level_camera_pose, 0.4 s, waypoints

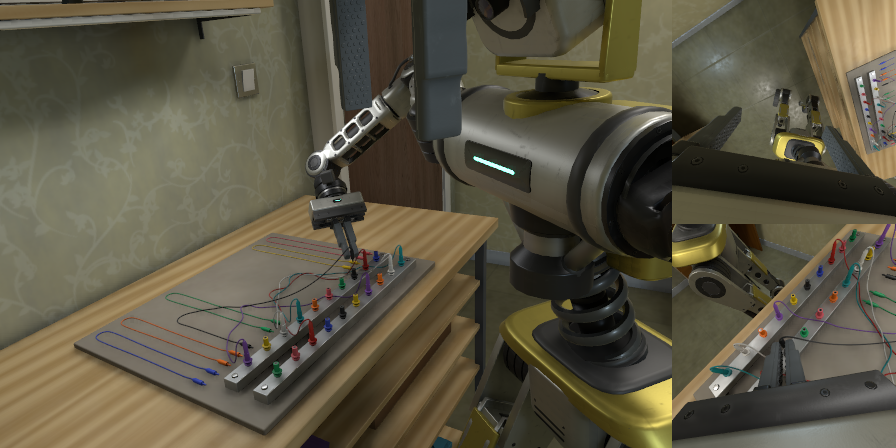R -12 425 952, 21 67 -71, -96 0 -28, 6. L 27 44 308, 0 100 0, -29 0 96, 110. Base. Camera 1312, -3 36 93, 100 10 0
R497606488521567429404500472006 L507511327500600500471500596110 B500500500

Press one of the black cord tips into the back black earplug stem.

R497609488521567429404500472000
